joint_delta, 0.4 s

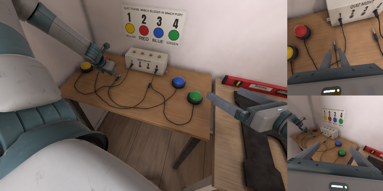R joints 32 13 -23 138 -132 86 12, 537 26 281, 49 78 -39, 81 -57 -12, 128. L joints -30 116 -19 114 39 -22 -90, 496 617 68, 45 14 -88, 28 -96 -1, 28. Torso joints 700. Base. Camera 113 51 641, 49 41 -77, 64 -77 0

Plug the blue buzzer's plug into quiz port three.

L378474608445492497500500 B500500500
